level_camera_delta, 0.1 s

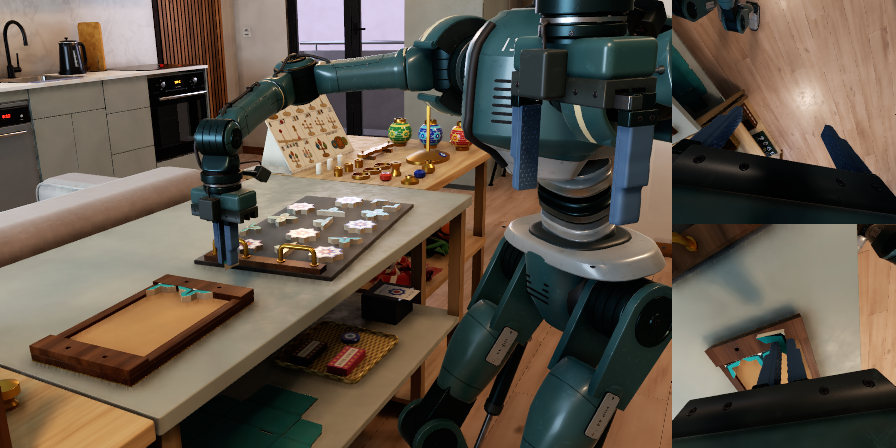R -199 392 1113, 0 100 0, 84 0 -55, 9. L 187 140 539, 0 100 0, 36 0 -93, 110. Base. Camera 479, -1 29 96, 100 3 0

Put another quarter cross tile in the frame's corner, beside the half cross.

R493512464500490500497 L500500500500500500500
